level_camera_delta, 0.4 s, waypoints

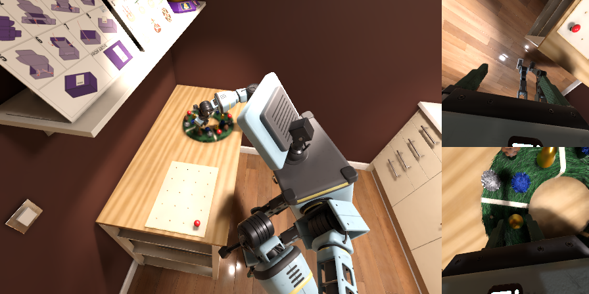R -127 962 1074, -28 94 21, 56 -2 83, 43. L 101 733 201, -1 100 0, -18 0 98, 110. Base. Camera 1837, 2 73 68, 100 -3 0

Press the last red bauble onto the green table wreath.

R500494500500500500500 L500500500 B500500500
